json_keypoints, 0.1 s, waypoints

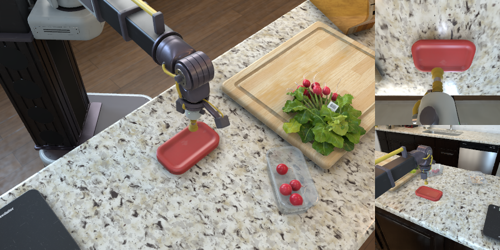R 493 -569 75, 0 0 -100, -52 -86 0, 40. Camera 507 -1123 784, -3 62 -78, 100 5 0
{"arm": {"points": [493.3, -568.5, 195.0, 508.3, -543.1, 74.9, 477.2, -594.4, 75.1]}}

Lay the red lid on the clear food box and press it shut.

{"arm": {"points": [492.7, -568.8, 194.6, 508.0, -543.5, 74.5, 476.9, -594.8, 74.7]}}
